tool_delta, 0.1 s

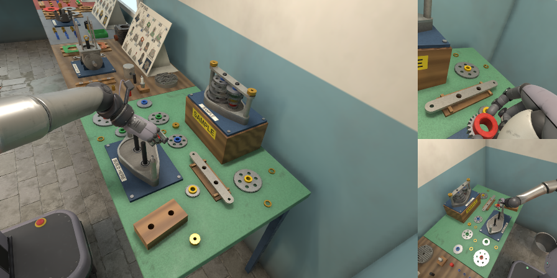R -107 482 522, 23 89 40, 86 1 -51, 17, tips 14 19 91, 15 60 92, 5 37 52, -8 36 47. Base. Camera 636, 7 67 74, 99 -10 0

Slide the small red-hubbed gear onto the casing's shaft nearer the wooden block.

R487465496500499501485t501513496i502488495m500500500r500500500 B500500500
